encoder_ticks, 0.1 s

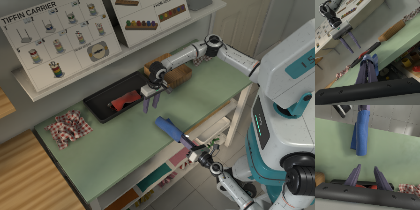R joints 103 37 -106 76 -83 78 -96, 592 -249 892, 15 0 -99, 72 69 11, 50. L joints 3 9 -52 99 -60 -7 -144, 443 -150 809, 69 -72 2, -61 -59 -53, 5. Torso joints 291. Base. Camera 511 685 1942, 3 -67 -74, -100 -5 0
3224,2470,841,2915,1103,2938,959,50,2087,2151,1455,3169,1365,1971,414,5,291,0,0,2048

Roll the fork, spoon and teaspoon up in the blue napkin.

3224,2470,841,2914,1103,2938,958,50,2088,2151,1453,3167,1323,1972,384,5,291,0,0,2048
